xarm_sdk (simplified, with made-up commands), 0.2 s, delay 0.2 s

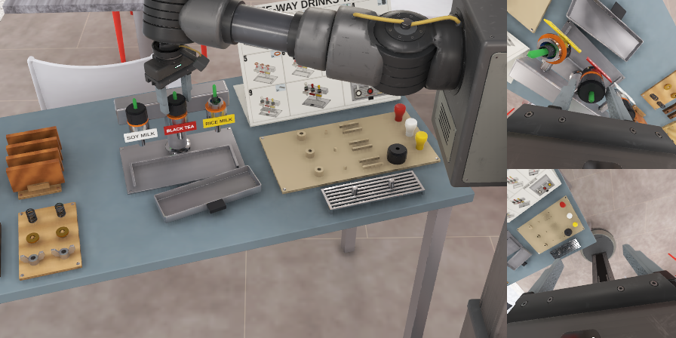R 456 -8 447, 0 0 -100, 0 -100 0, 110. L 420 669 199, 1 0 -100, -70 71 0, 54. Base. Camera -840 465 1131, 74 2 -67, 0 -100 -3
right.set_servo_cartesian([456.2, -7.6, 447.2, -180.0, 0.0, 0.0])
right.set_gripper_position(850)
left.set_servo_cartesian([419.7, 668.7, 198.5, -179.7, 0.3, -135.5])
left.set_gripper_position(421)
base.move(0.0, 0.0, 0.0)

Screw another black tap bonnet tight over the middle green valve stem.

right.set_servo_cartesian([456.7, -7.0, 447.5, -180.0, 0.0, 0.0])
left.set_servo_cartesian([419.8, 668.8, 193.1, -179.8, 0.3, -135.5])
base.move(0.1, 0.0, 0.0)
